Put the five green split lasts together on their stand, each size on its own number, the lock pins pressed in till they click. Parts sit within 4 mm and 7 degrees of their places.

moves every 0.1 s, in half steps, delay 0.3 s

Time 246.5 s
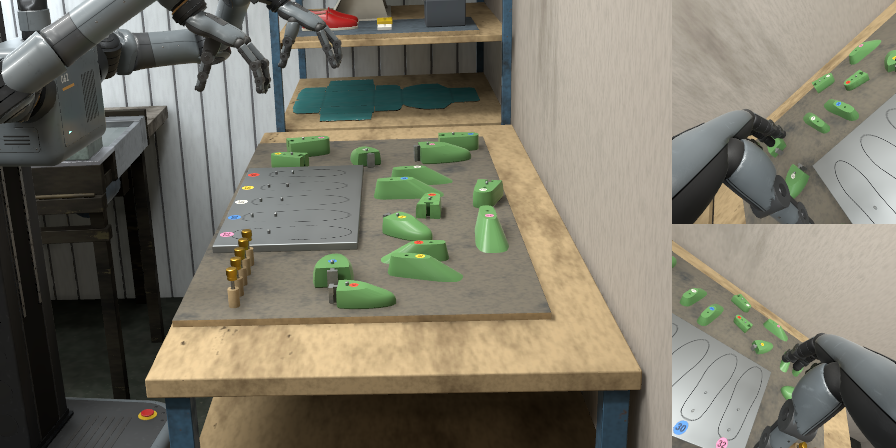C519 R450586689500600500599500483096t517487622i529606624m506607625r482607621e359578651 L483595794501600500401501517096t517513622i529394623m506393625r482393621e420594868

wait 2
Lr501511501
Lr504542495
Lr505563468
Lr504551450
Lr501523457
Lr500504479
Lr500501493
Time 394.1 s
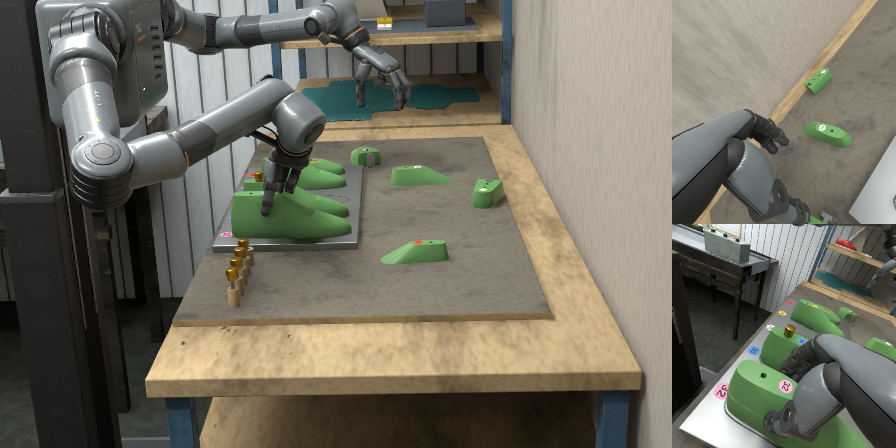C519 R464642684468595503506499600040t517516624i526572624m506574624r486543556e407603610 L523620795500600499409501541074t517499623i528408625m506408625r487460566e420585846

R498498500t500499500i500501500m500501500
R498496500t500499500i500501500m500501500
R498492498t500499500i500502500m500502500
R500484498t500498500i500502500m500502500
R505468497498506500500t500495500i501507500m500505500r500499502
R513454494498516500500t500499500i500504500m500502500r500498506
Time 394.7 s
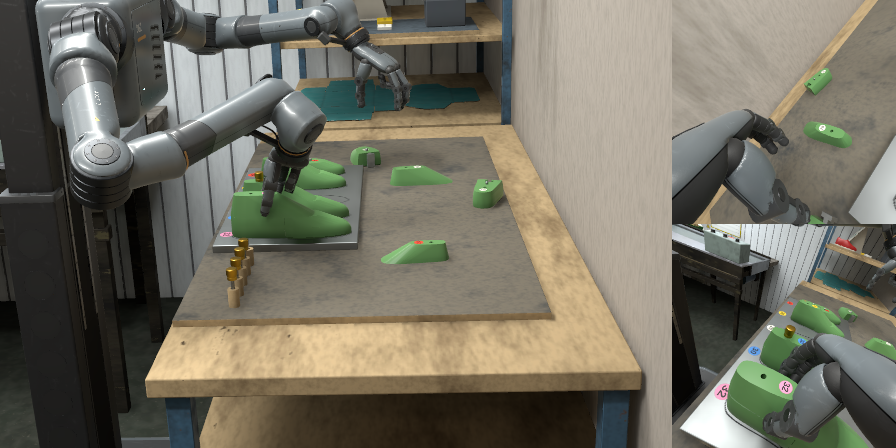C519 R463641684468595503506499600044t517514624i526573625m506576625r486543556e407603610 L523620795500600499409501541074t517499623i528408625m506408625r487460566e420585846

R526460486500534500500i500504500m500502500r500497506
R538476478500552502500r500498506
R547490473500566502500r500499505
R551498469502574500500
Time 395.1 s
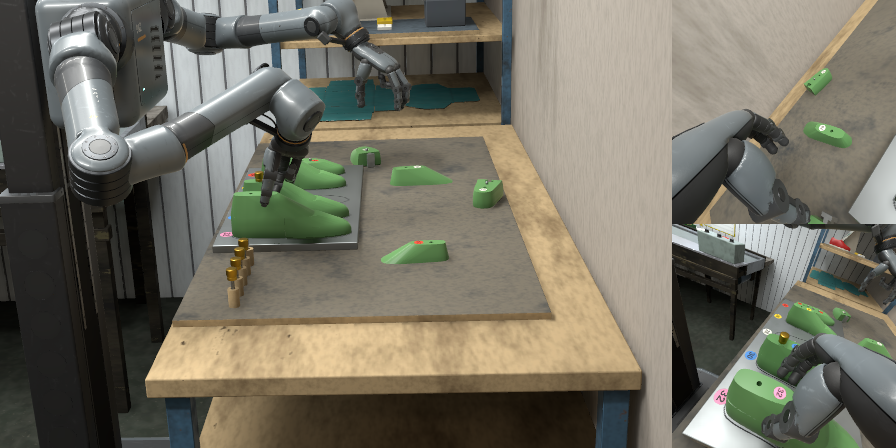C519 R466634683468595505514500599051t517512624i526579625m506580625r487541560e406600608 L523620795500600499409501541074t517499623i528408625m506408625r487460566e420585846

R556500468500578500500t500501500r500500502
R558500468500580500500
R558500468500580498500r500500501
R555502470500580498500e472522512
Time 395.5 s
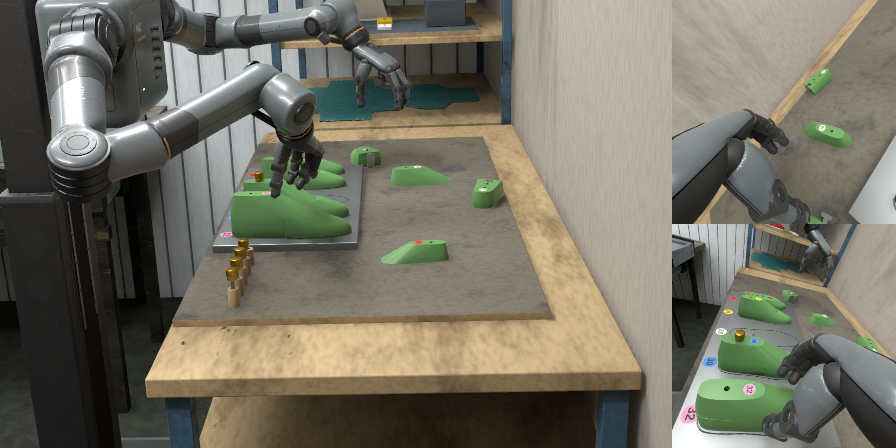C519 R476632678473594520560500580051t517513624i527580625m506580625r487540566e397599606 L523620795500600499409501541074t517499623i528408625m506408625r487460566e420585846

R555500470500582500500e485534520
R555500472500582500500e498544528
R555502472498580500500e513550536
R555502474498580500500
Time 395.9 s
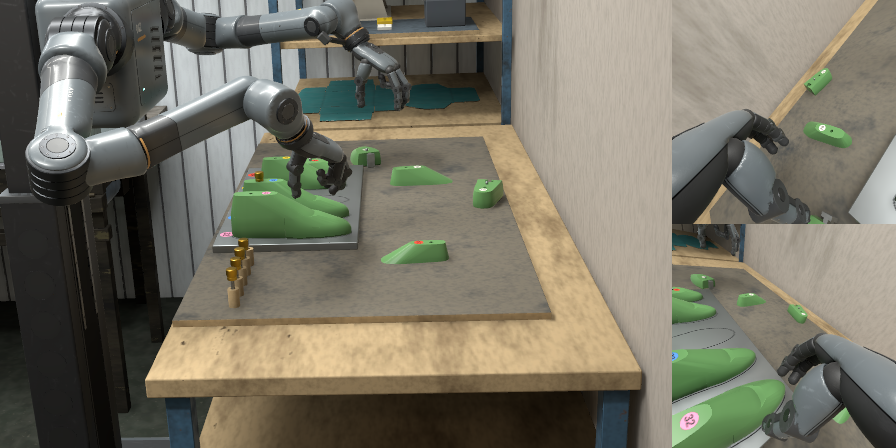C519 R487632672487594531592500540050t517513624i527580625m506580625r487540567e392601606 L523620795500600499409501541074t517499623i528408625m506408625r487460566e420585846

R557502474498580498500
R557502474498580498500
R557502474498580500500
R556500476498582500500
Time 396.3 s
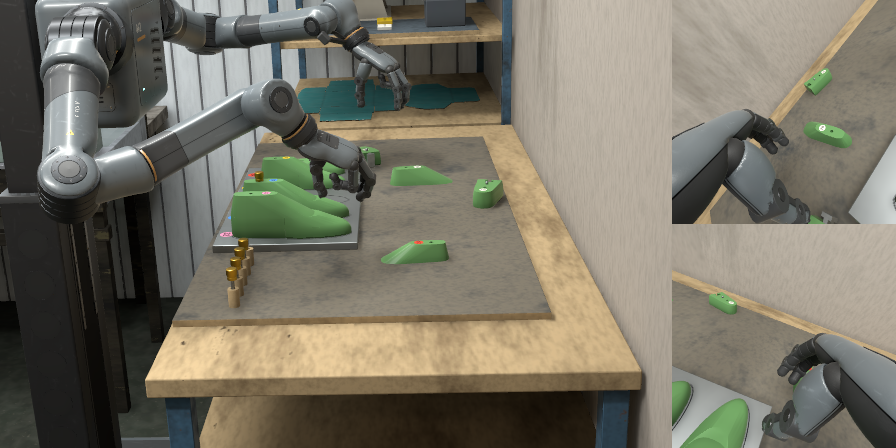C519 R501632665508594533597501474050t517513624i527580625m506580625r487540567e397613616 L523620795501600499409501541074t517499623i528408625m506408625r487460566e420585846

R558500479498582500500e590520562
R558504479498580500500e593510563
R558516479498578502500e589504568
R554532480498574502500e580500571
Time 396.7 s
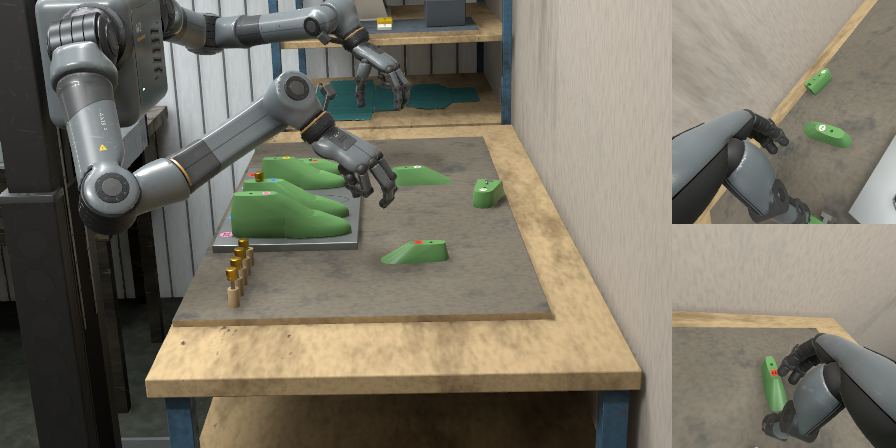C519 R512632659524594524571500429050t517513624i527580625m506580625r487540567e408619625 L523620795501600499409501541074t517499623i528408625m506408625r487460566e420585846

R545546485496560499500e561496562
R534552489496546499500e543496549
R519540493498530500500
R507522495500514500500
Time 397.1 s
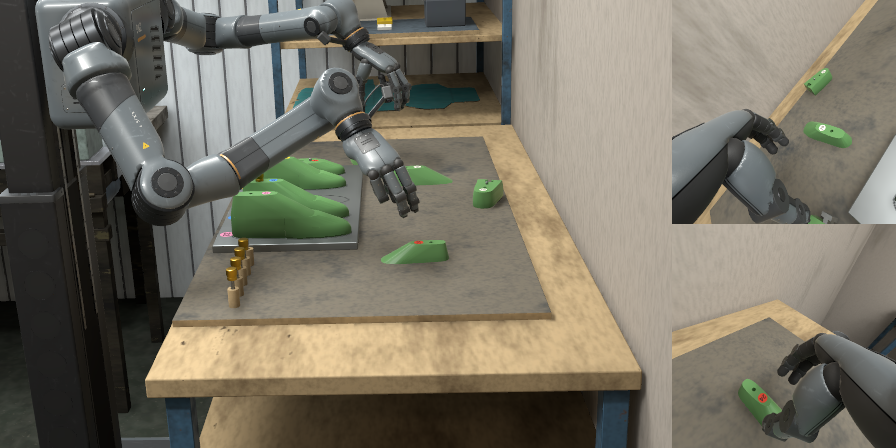C519 R526636653533594505516500401050t517513624i527580625m506580625r487540567e429620642 L523620795501600499409501541074t517499623i528408625m506408625r487460566e420585846

R501508496500504500500
hold
L500500498
R502500502 L500500500
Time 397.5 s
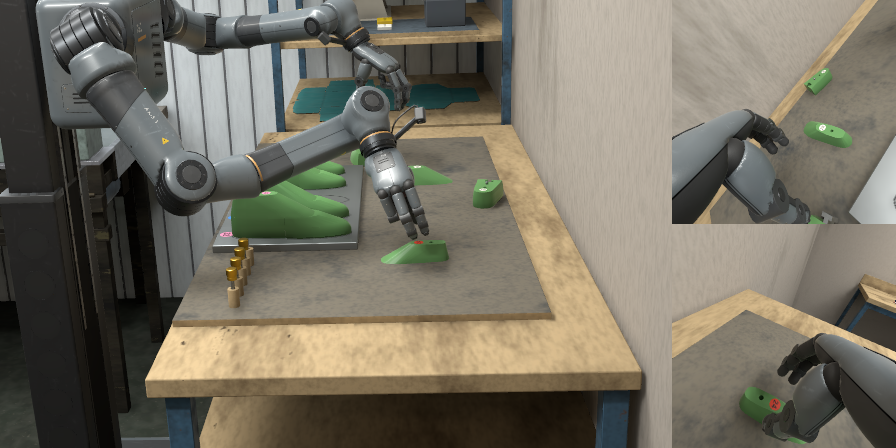C519 R530644651533594498497499400050t517513624i527580625m506580625r487540567e432620646 L523620795500600499409501541074t517499623i528408625m506408625r487460566e420585846

hold
R500502502
R498510500
R498520498
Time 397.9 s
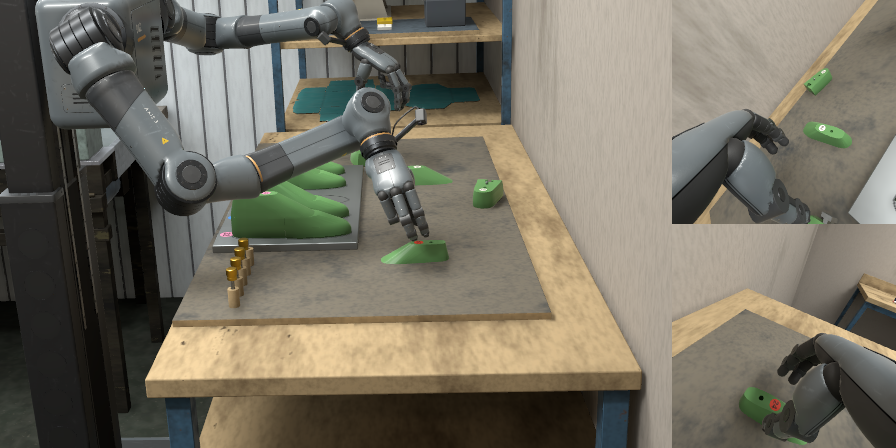C519 R530644651533594497497498400050t517513624i527580625m506580625r487540567e432620646 L523620795500600499409501541074t517499623i528408625m506408625r487460566e420585846

R500530498
R500536500t500503500i500497500m500497500
R500536500t500505500i500495500m500495500
R500530500m500495500
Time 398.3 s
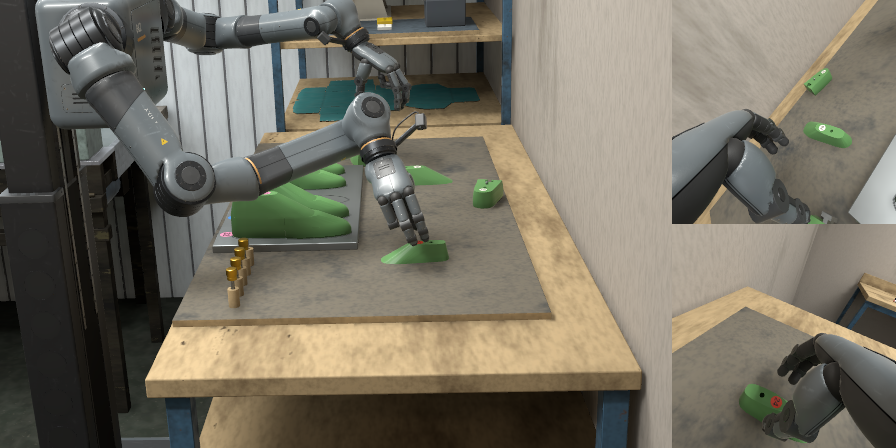C519 R530648651533594497497498400050t517513624i527580625m506580625r487540567e431621647 L523620795501600499409501541074t517499623i528408625m506408625r487460566e420585846

R500520500t499505500i500495500m500495500
R500512500t499504500i500495500m500495500
R500506500t500504500i500495500m500495500
Rt500505500i500495500m500495500
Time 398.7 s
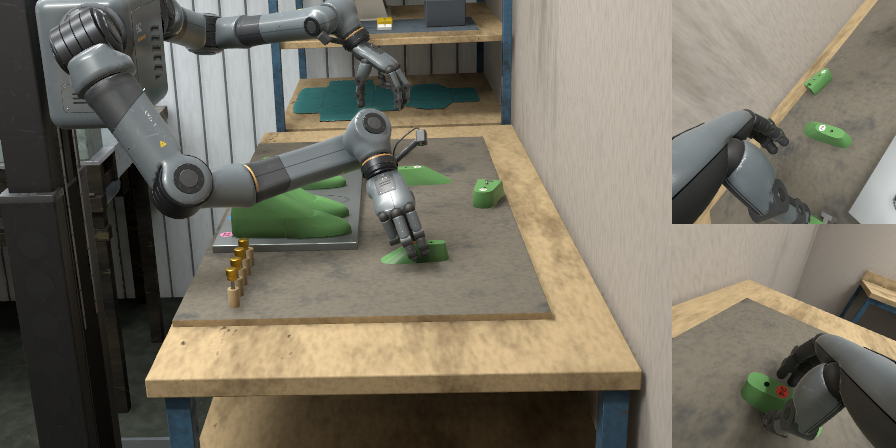C519 R530654651533594498497498400040t517518624i526575625m506575625r487540567e430622648 L523620795500600499409501541074t517499623i528408625m506408625r487460566e420585846

Rt500505500i500495500m500498500
Rt500500499i500495500m500501500
Rt500503500i500499500m500499500
Rt501510498i500497499m500495499r500500499
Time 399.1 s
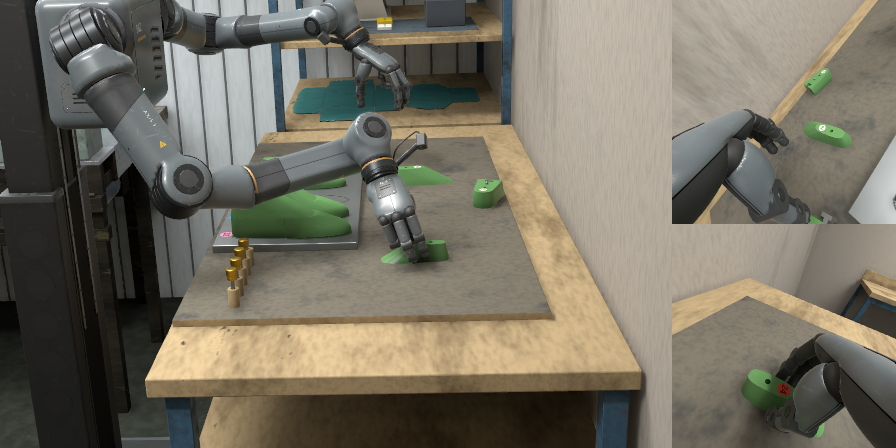C519 R530655651533594497497498400032t517522624i526569625m506571625r487540567e430622648 L523620795501600499409501541074t517499623i528408625m506408625r487460566e420585846

Rt501518496i500494498m500492497r500500497
Rt502521495i499491498m500490497
Ri499491498r500500497
Rm500490497r500500497
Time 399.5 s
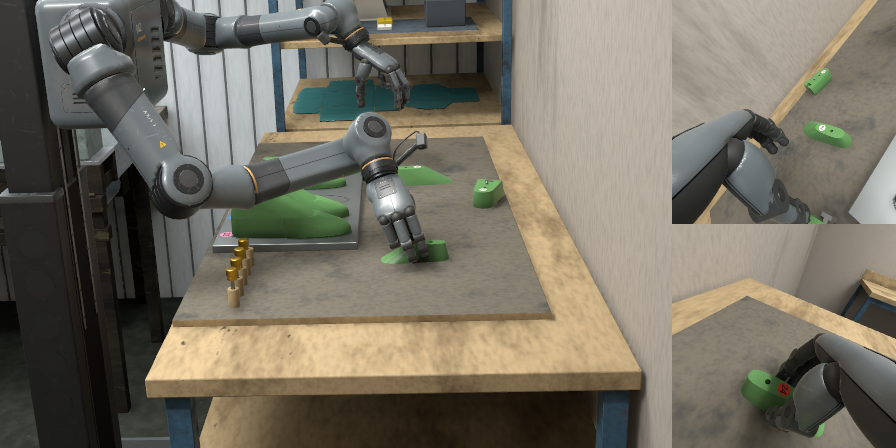C519 R530655651533594498497498400029t517523624i525568625m506570625r487540566e430622648 L523620795501600499409501541074t517499623i528408625m506408625r487460566e420585846

R498500500500498500500r500500497
R497492506500496500500r500500497
R494480515500490500500
R484452538500474498500r500501497e485500479
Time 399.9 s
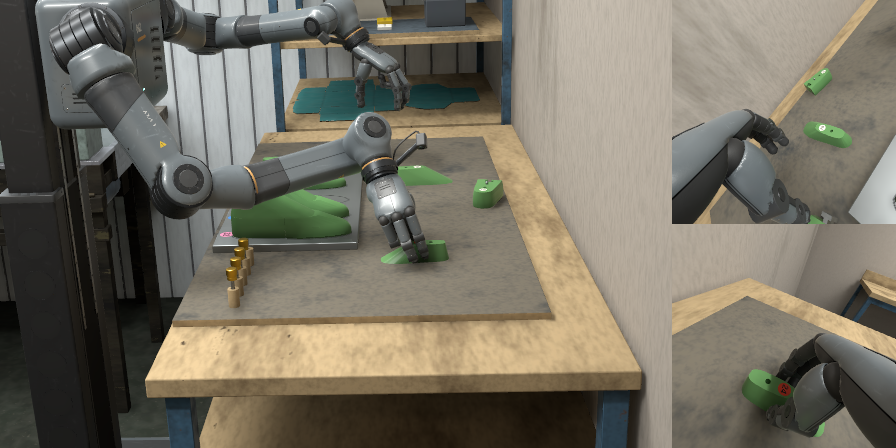C519 R530655651533594498497498400028t517524624i525568625m506570625r487540562e430622648 L523620795501600499409501541074t517499623i528408625m506408625r487460566e420585846

R470426562502456500500e477500468
R458410587502438500500e475500466
R452410604502426500500r500501499e479500468
R450426614502420500500e480498473
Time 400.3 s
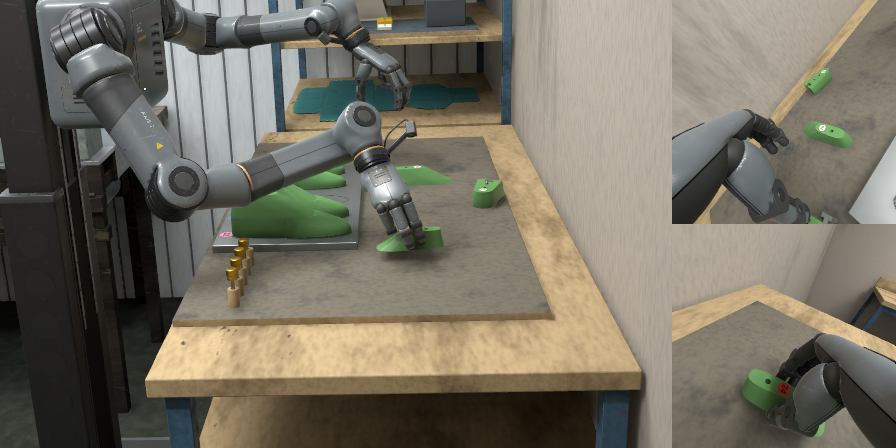C519 R526646659533594504516499401028t517524624i525568625m506570625r487541558e427622644 L523620795500600499409501541074t517499623i528408625m506408625r487460566e420585846

R450452616500418500500e483496477
R450476616500418500500r500501499e483496477
R449492618502418502500e489496482
R449498618502416502500e496494485
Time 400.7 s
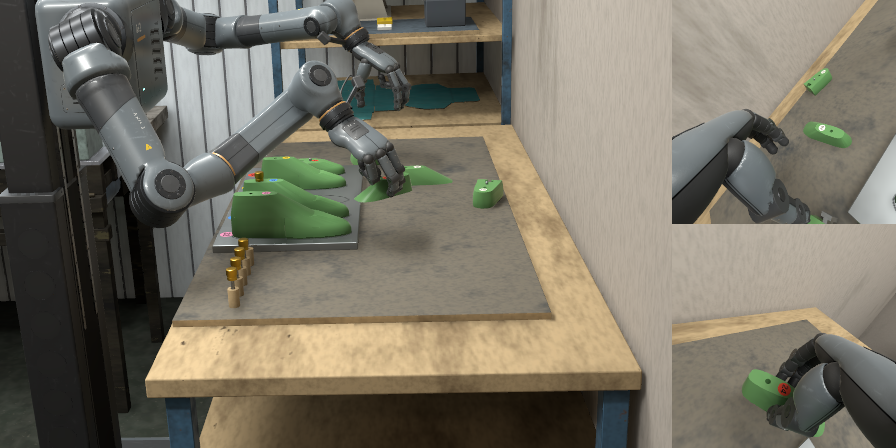C519 R517631680527594520561499421028t517524624i525568625m506570625r487542557e424622639 L523620795500600499409501541074t517499623i528408625m506408625r487460566e420585846

R451498620502416500500e507492491
R451498620502418500500e519488497
R451498622502418500500e532486505
R451500622504416501500
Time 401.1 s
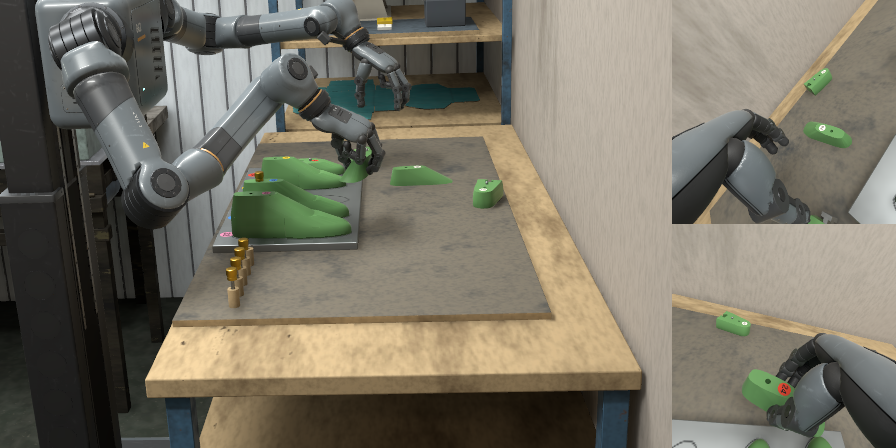C519 R506630705510595531595500470028t517524624i525568625m506570625r486543556e421621635 L523620795500600499409501541074t517499623i528408625m506408625r487460566e420585846

R451500622504416501500
R451498622502418500500
R450498624502418500500
R450498626502418500500
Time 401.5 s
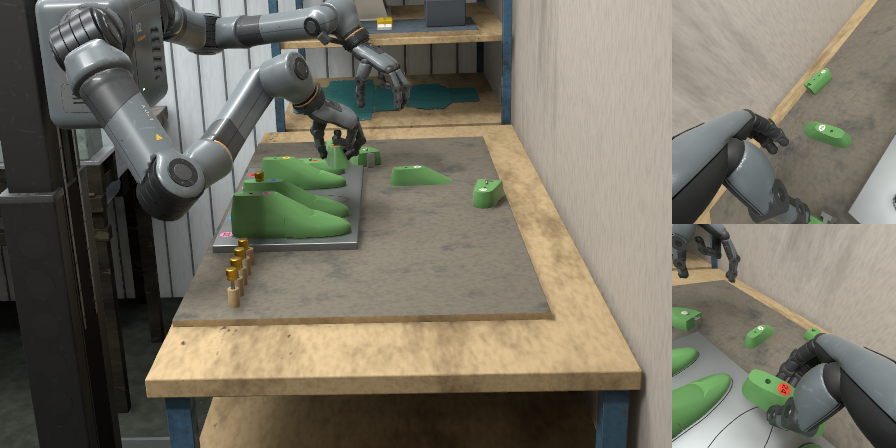C519 R494630731490594532596500529028t517524624i525568625m506570625r486543556e428618636 L523620795500600499409501541074t517499623i528408625m506408625r487460566e420585846

R450500626502418500500
R450508624502418500500
R451518618502422500500
R458532599502436498500
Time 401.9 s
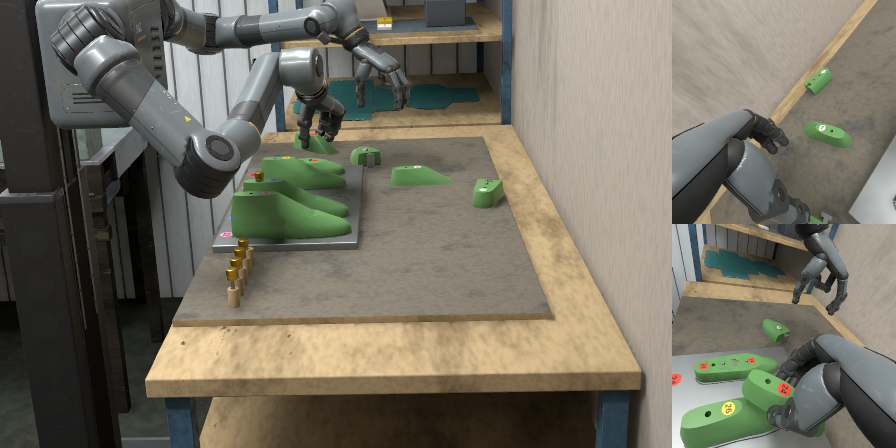C519 R482630760472594518556500583028t517524624i525568625m506570625r486543556e446610652 L523620795501600499409501541074t517499623i528408625m506408625r487460566e420585846

R468544578502450498500
R481538546502470500500
R491520521502486500500
R497508506 L501500496
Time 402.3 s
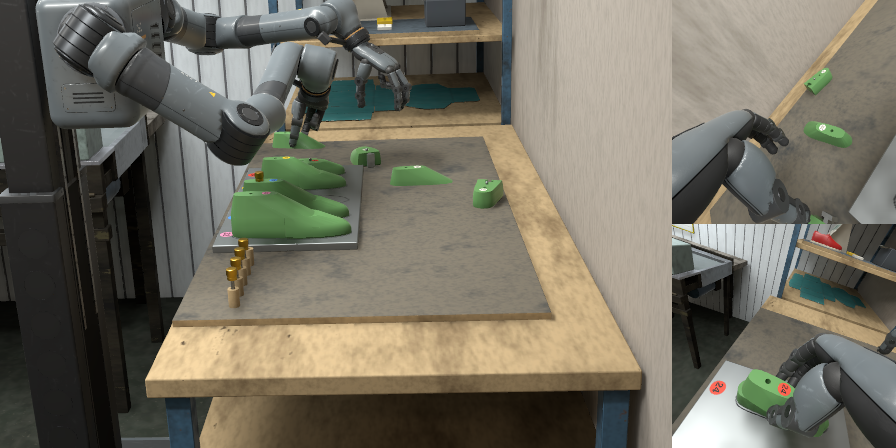C519 R474636779467594505514500599028t517524624i525568625m506570625r486543556e453604668 L523620795500600499409501541074t517499623i528408625m506408625r487460566e420585846

hold
hold
hold
R500500502 L498498502
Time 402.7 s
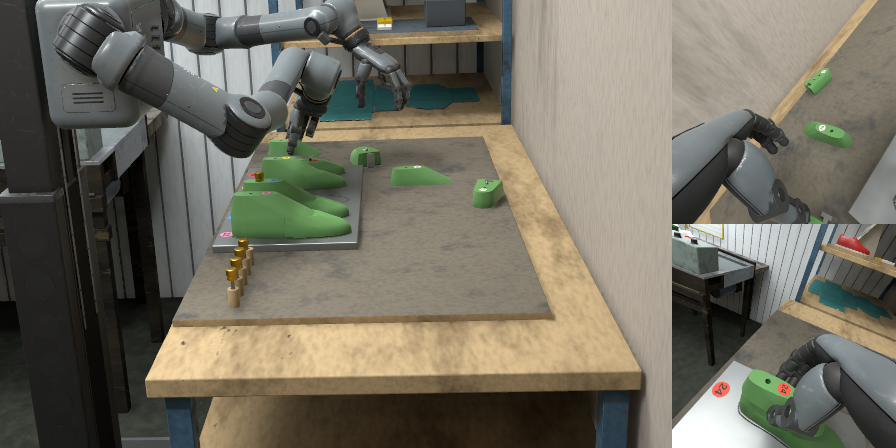C519 R472640783466594502504499600028t517524624i525568625m506570625r486543556e454603677 L523620795500600499409501541074t517499623i528408625m506408625r487460566e420585846

hold
R500500500 L500500500
R500504500
R500508500502500502500
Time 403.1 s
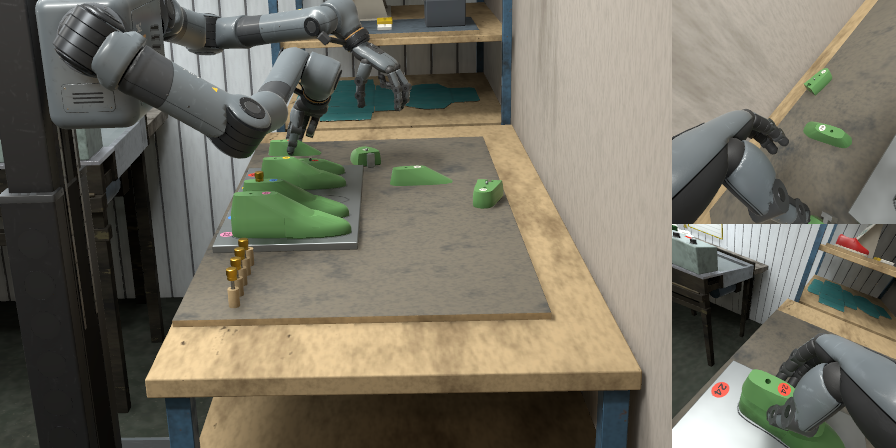C519 R472640783466594502504499600028t517524624i525568625m506570625r486543556e454603677 L523620795501600499409501541074t517499623i528408625m506408625r487460566e420585846

R500510500502498502500
R502510500502498502500
R500508500
hold
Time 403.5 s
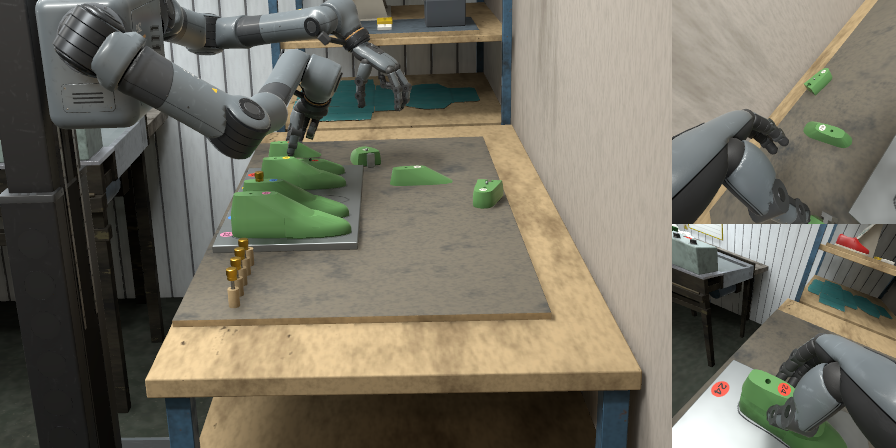C519 R472641783466594503504499600028t517524624i525568625m506570625r486543556e453604677 L523620795500600499409501541074t517499623i528408625m506408625r487460566e420585846

R500502500
R500504500
R498504500
R498504498
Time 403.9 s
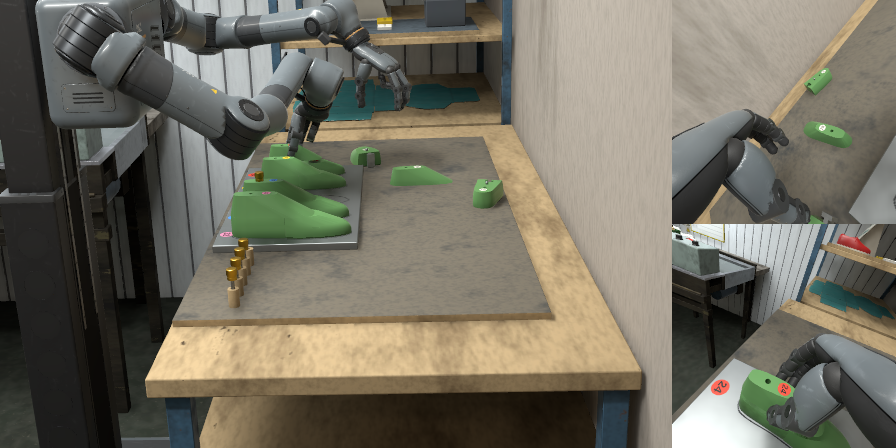C519 R472643784465594503503498600028t517524624i525568625m506570625r486543556e453604677 L523620795500600499409501541074t517499623i528408625m506408625r487460566e420585846

R500506500
R502508500
R500506500
hold
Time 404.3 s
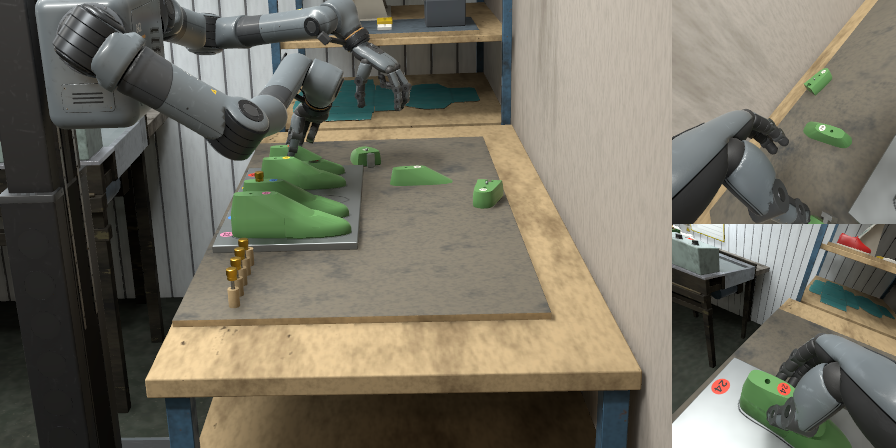C519 R472643783465594503503498600028t517524624i525568625m506570625r486543556e453604677 L523620795501600499409501541074t517499623i528408625m506408625r487460566e420585846

R498502500
hold
R500502500
hold
Rt501510498i500495499m500495499
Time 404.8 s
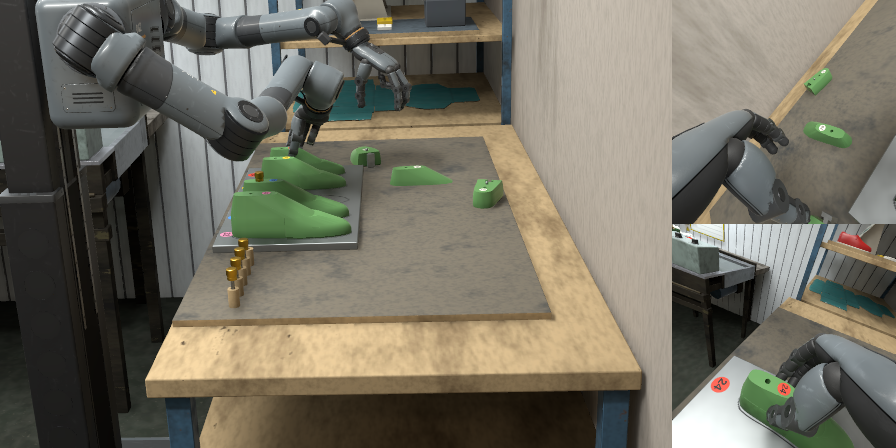C519 R472644784465594503503498600028t517524624i525568625m506570625r486543556e452605677 L523620795501600499409501541074t517499623i528408625m506408625r487460566e420585846

R500500500t499500500i500499500m500499500
Rt500499500i500501500m500501500
R500498500t500499500i500502500m500502500
R500496500t500499500i500503500m500502500
R500490500t500498500i500503500m500503500
R499472494t500504500i500499500m500497500r500498510
R498446484
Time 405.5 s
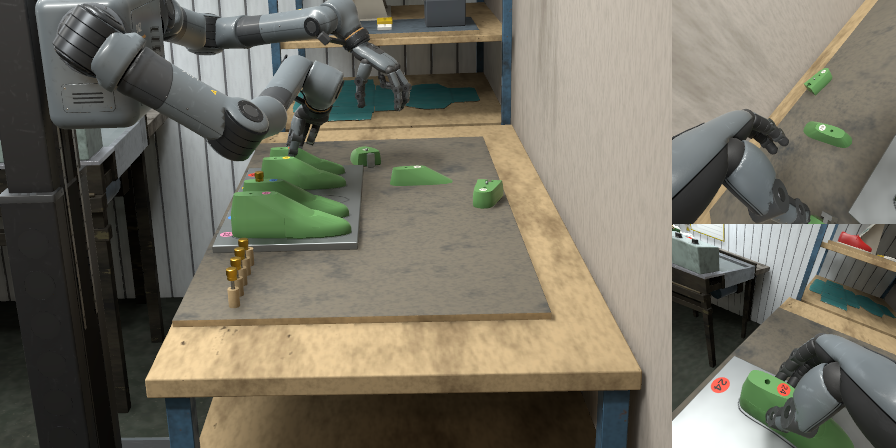C519 R472644784465594503503498600032t517521624i526569625m506571625r486543556e453605677 L523620795500600499409501541074t517499623i528408625m506408625r487460566e420585846

R496432463500498500500
R492430434500498498500r500500503
R488444407498496498500
R487468387498494498500
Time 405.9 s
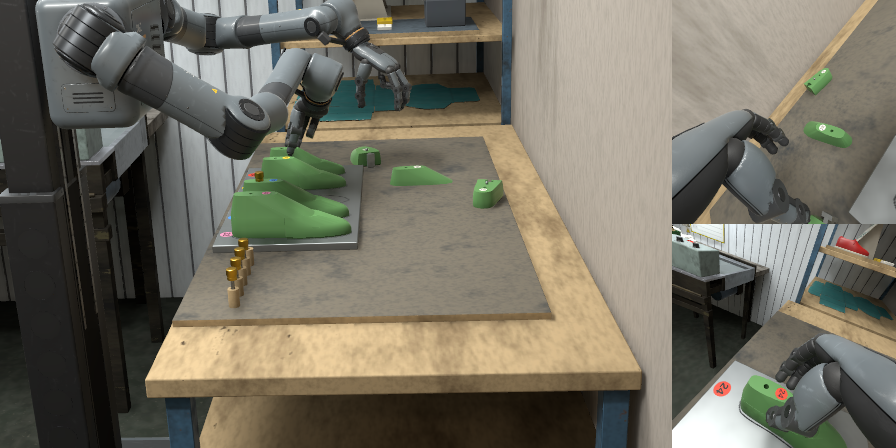C519 R472638782465594503503498600030t517523624i526570625m506570625r487540564e454603675 L523620795500600499409501541074t517499623i528408625m506408625r487460566e420585846

R487486377501492496500
R485496374501492496500
R483500374499490496500
R483502372499490496500
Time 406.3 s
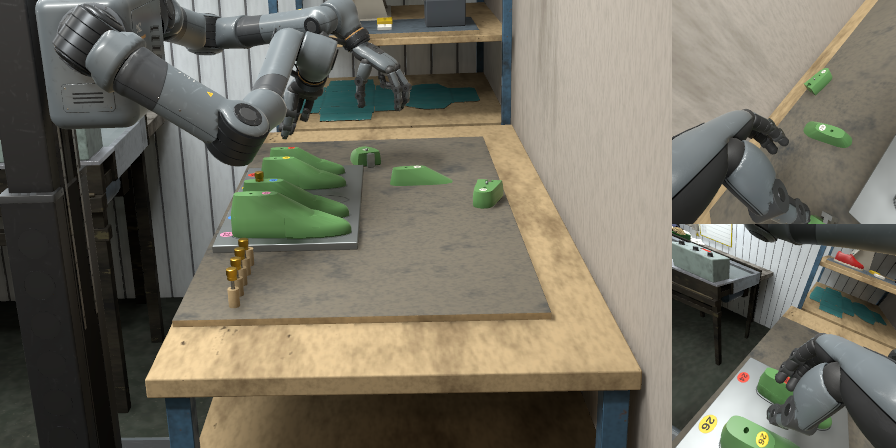C519 R469626761468595502500498600028t517525624i526569625m506569625r487540567e451604654 L523620795501600499409501541074t517499623i528408625m506408625r487460566e420585846

R485500374499490494500
R485500374499488494500
R483502372499486494500
R484502370499486492500
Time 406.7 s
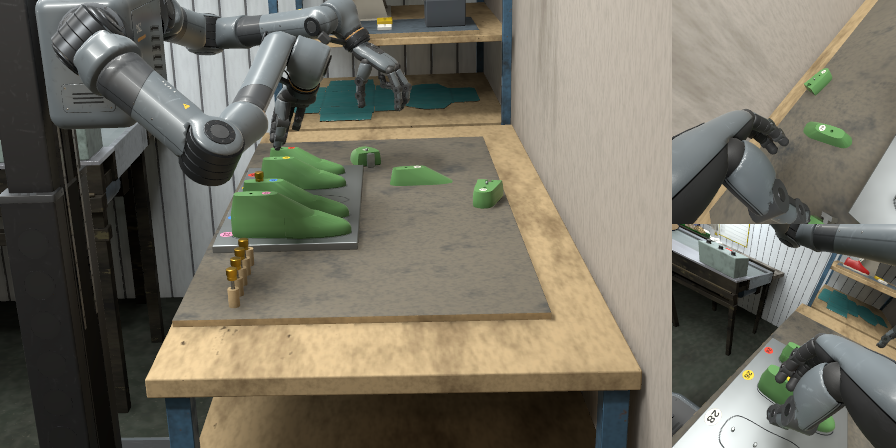C519 R466626737471596501495498600028t517525624i526569625m506569625r487540567e444604637 L523620795501600499409501541074t517499623i528408625m506408625r487460566e420585846

R483500372499486492500
R483500372499484492500
R483502372502484490500
R485502372502482490500
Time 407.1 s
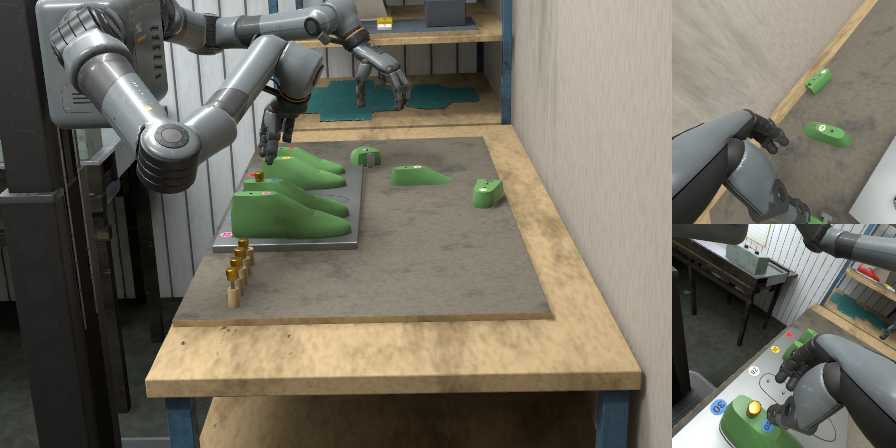C519 R463626707479598499485498599028t517525624i526569625m506569625r487540567e424598614 L523620795500600499409501541074t517499623i528408625m506408625r487460566e420585846

R483502372502482488500
R483500372502482488500
R483506372504480488500
R485518376504480488500
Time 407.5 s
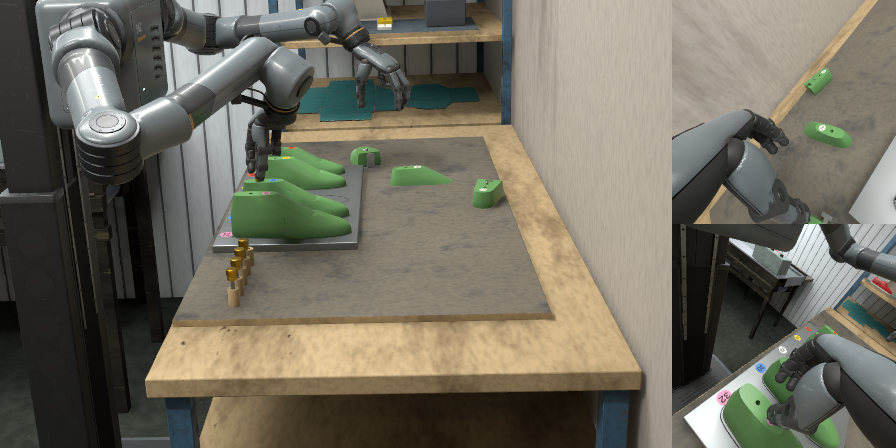C519 R460626683486599498475499597028t517525624i526569625m506569625r487540567e410591604 L523620795501600499409501541074t517499623i528408625m506408625r487460566e420585846

R487532391504482490500
R489544411503486492500
R493544438501490494500 L500500500
R497530467
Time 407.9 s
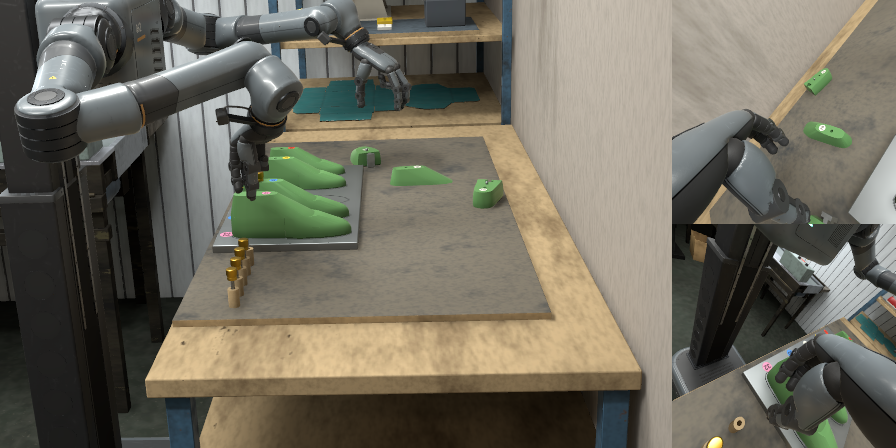C519 R456628654496600500460499592028t517525624i526569625m506569625r487540567e389580598 L523620795501600499409501541074t517499623i528408625m506408625r487460566e420585846

R500514488500498498500
hold
R500502500
hold
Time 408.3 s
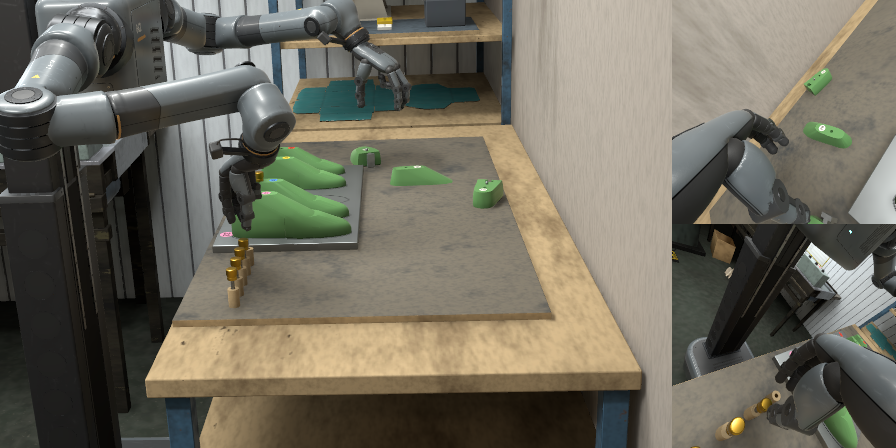C519 R455635643500600501454499589028t517525624i526569625m506569625r487540567e386581598 L523620795501600499409501541074t517499623i528408625m506408625r487460566e420585846

hold
hold
R500508500
R500516500
R500522500
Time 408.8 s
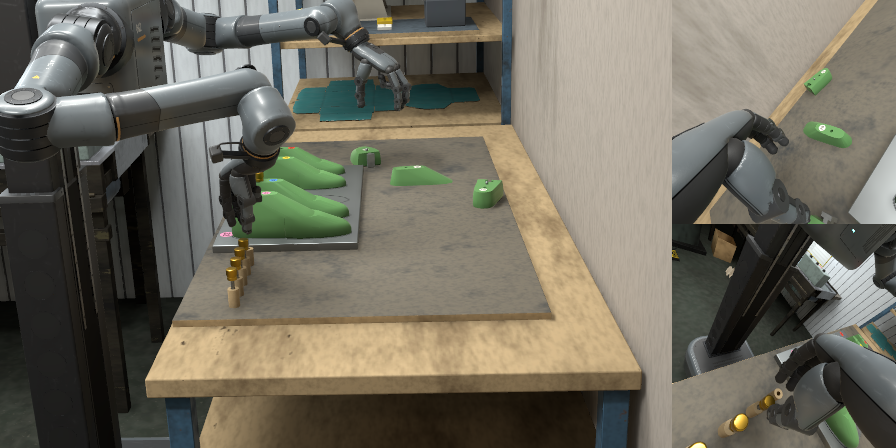C519 R455636643500600501454499589028t517525624i526569625m506569625r487540567e385581598 L523620795500600499409501541074t517499623i528408625m506408625r487460566e420585846

R502526500498498500500
R502526500
R500522500500500500500t500504500i500496500m500496500
R498516500t500506500i499494500m500494500
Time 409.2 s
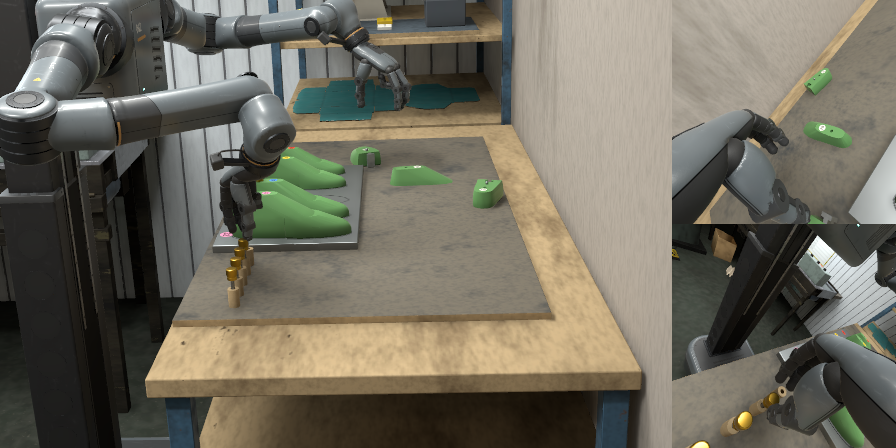C519 R455640643500600501454499589028t517525624i526569625m506569625r487540567e386583599 L523620795501600499409501541074t517499623i528408625m506408625r487460566e420585846

R500510500t500506500i499494500m500494500
R500504500t500506500i499494500m500494500
Rt500506500i499494500m500494500
Rt500506500i499493500m500494500
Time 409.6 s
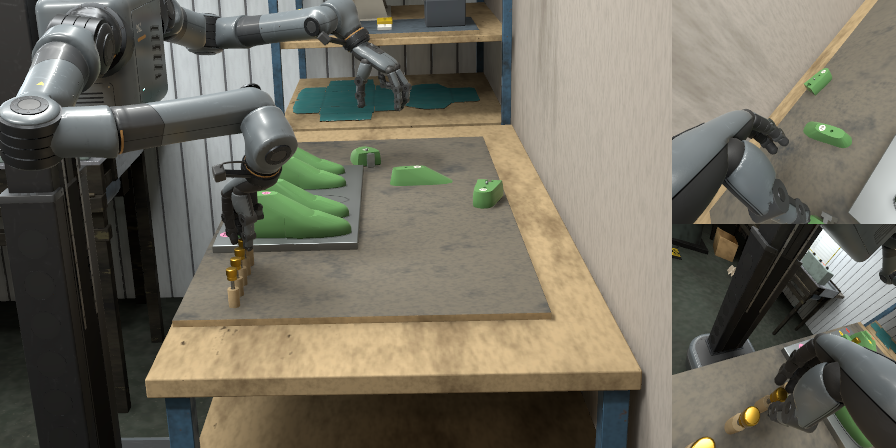C519 R455644643500600501454499589019t517529624i525564625m506565625r487540567e386584599 L523620795500600499409501541074t517499623i528408625m506408625r487460566e420585846

Rt500501499i500499499m500494499
Rt501508497i500496498m500497498r500500499
Rt502516495i499493497m500496497r500500497
Rt502518495i499492498m500495497
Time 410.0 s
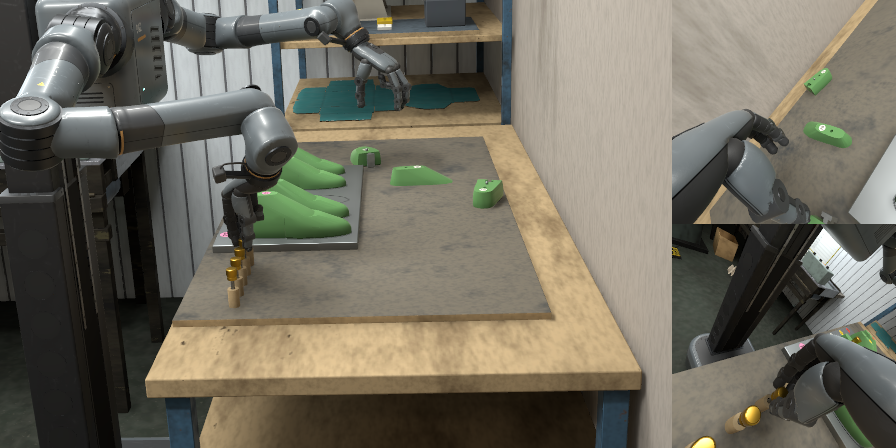C519 R455644643500600501454499589011t516531625i525560626m506558626r487540567e386584599 L523620795501600499409501541074t517499623i528408625m506408625r487460566e420585846

Rt502516495r500500497
R500498500i499491497r500500497
R500492500t502514496r500500497
R500482500r500500497
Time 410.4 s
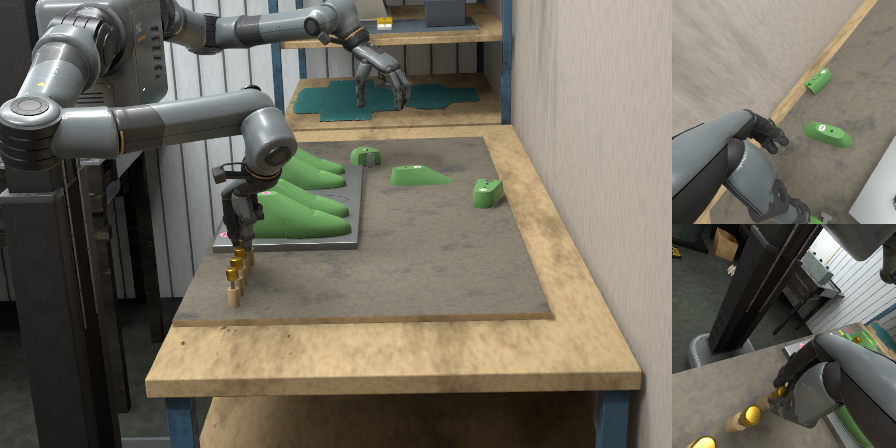C519 R455644643500600501454499589009t517534624i525560625m506559625r487541564e386585599 L523620795500600499409501541074t517499623i528408625m506408625r487460566e420585846

R500460500
R499436504r500501497
R502418514
R503410533500502500500t502516495i499490497m500493497r500501498
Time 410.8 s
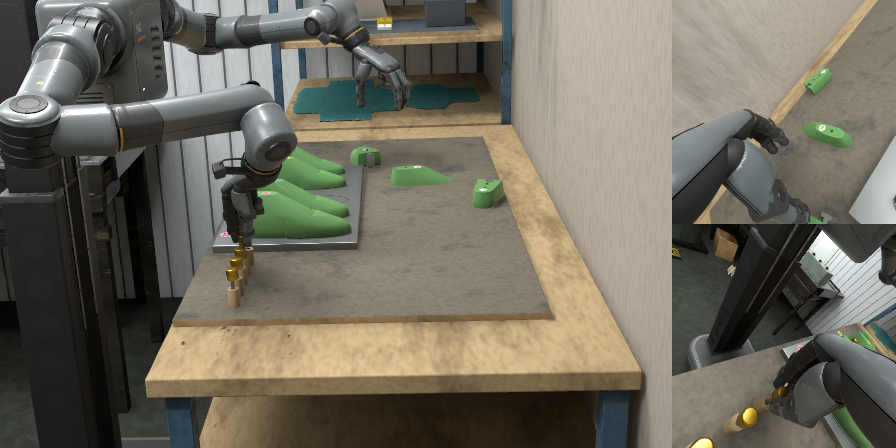C519 R455640643500600501454499589009t517534624i525560625m506558625r487541560e386583599 L523620795500600499409501541074t517499623i528408625m506408625r487460566e420585846

R505410559t502518494r500501498
R507416586500504500500t502520493i499488496m500491496
R508436604500506500500r500501499
R508458619500506500500
